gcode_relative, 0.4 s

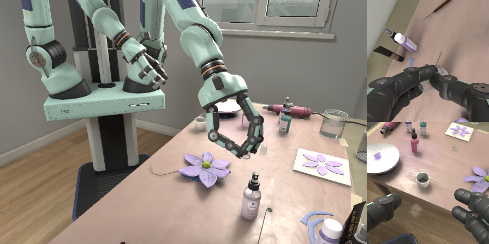R 358 199 962, 30 63 -72, 91 -42 0, 79, tips 0 -52 176, 15 50 178, -15 50 178. L 824 281 912, 62 15 -77, -26 -88 -39, 0, tips 0 14 175, 15 2 173, -15 -18 178. Camera 1217 9 1180, -87 28 -41, 31 95 1

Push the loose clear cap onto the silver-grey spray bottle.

T1 G91 G1 X0.0 Y0.0 Z0.0 A0.0 B0.0 C0.0 S80.0
T2 G91 G1 X35.4 Y2.5 Z-6.5 A-1.0 B1.0 C-0.3 S0.0
